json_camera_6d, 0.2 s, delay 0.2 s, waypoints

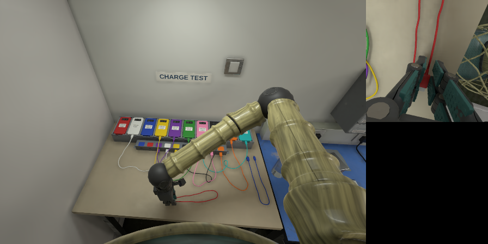R -57 356 811, 12 70 70, -1 71 -71, 14. Base. Camera 1675, 0 -71 -70
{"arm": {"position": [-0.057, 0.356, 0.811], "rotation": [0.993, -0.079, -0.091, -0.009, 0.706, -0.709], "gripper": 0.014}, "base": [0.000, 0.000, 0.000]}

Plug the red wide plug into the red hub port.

{"arm": {"position": [-0.076, 0.284, 0.748], "rotation": [0.983, -0.007, -0.181, -0.125, 0.698, -0.705], "gripper": 0.000}, "base": [0.000, 0.000, 0.000]}
